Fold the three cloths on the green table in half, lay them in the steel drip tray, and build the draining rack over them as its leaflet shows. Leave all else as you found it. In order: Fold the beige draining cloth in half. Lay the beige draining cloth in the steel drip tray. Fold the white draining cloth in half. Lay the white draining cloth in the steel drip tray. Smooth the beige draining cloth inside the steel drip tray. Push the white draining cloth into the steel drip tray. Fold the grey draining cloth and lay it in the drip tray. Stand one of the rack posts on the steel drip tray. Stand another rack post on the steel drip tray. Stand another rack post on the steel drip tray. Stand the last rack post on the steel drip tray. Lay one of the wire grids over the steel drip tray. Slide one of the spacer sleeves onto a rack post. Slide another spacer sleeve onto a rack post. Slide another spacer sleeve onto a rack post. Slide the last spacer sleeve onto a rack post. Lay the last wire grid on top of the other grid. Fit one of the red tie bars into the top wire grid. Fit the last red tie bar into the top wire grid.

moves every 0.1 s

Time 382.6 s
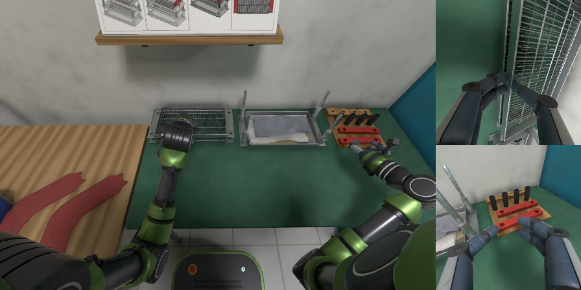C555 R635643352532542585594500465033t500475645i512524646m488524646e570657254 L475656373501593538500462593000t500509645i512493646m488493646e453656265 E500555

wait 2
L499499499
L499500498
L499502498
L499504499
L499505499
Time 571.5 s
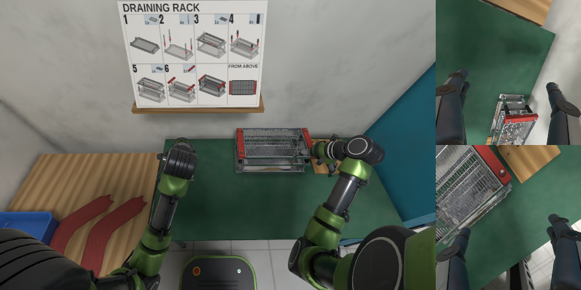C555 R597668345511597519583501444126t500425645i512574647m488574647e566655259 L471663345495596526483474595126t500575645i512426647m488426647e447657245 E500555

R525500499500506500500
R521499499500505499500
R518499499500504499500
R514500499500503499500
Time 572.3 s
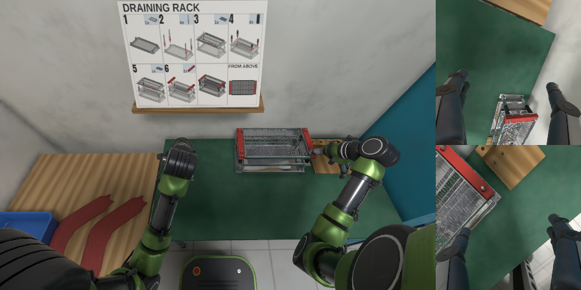C555 R608668345513598518578501437126t500425645i512574647m488574647e570654262 L471663345495596526483474595126t500575645i512426647m488426647e447657245 E500555

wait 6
R499499499
hold
hold
R501498498
R503497496500501500500
R507496492500503500500
R510495489500505500500
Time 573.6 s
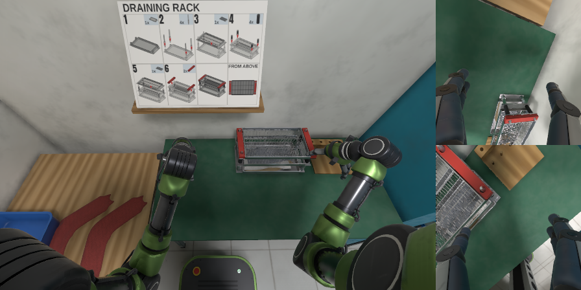C555 R609668344513598518577501436126t500425645i512574647m488574647e570654262 L471663345495596526483474595126t500575645i512426647m488426647e447657245 E500555

R514493487500506500500
R516492485500506500500
R517492484500506500500
R518492483500507499500
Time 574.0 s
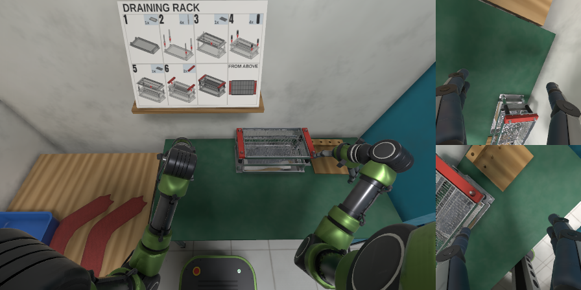C555 R614666340514598517572501431126t500425645i512574647m488574647e571654261 L471663345495596526483474595126t500575645i512426647m488426647e447657245 E500555

R518492483500507499500
R517492484500507499500
R516492485500506500500
R514493487500506500500
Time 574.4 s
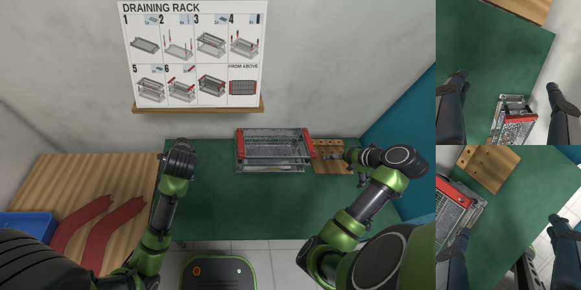C555 R620663335516597516567501425126t500425645i512574647m488574647e572654260 L471663345495596526483474595126t500575645i512426647m488426647e447657245 E500555

R511494489
R508496492500503500500
R504497495
hold
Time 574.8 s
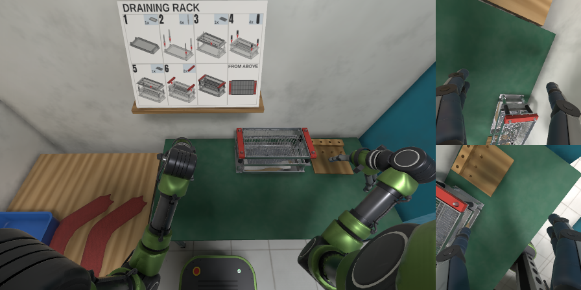C555 R624662332516598515563501423126t500425645i512574647m488574647e573654259 L471663345495596526483474595126t500575645i512426647m488426647e447657245 E500555

hold
hold
hold
hold
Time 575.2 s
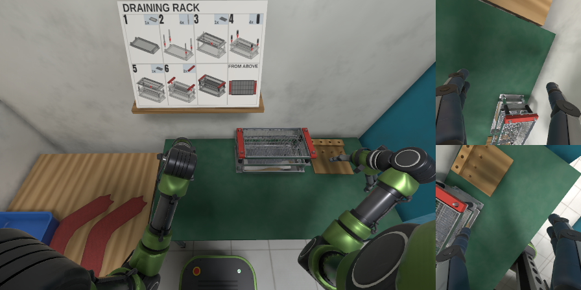C555 R624662332516598515563501423126t500425645i512574647m488574647e573654259 L471663345495596526483474595126t500575645i512426647m488426647e447657245 E500555

hold
hold
hold
hold
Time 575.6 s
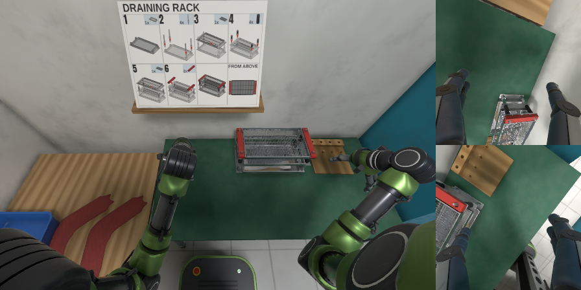C555 R624662332516598515563501423126t500425645i512574647m488574647e573654260 L471663345495596526483474595126t500575645i512426647m488426647e447657245 E500555

done
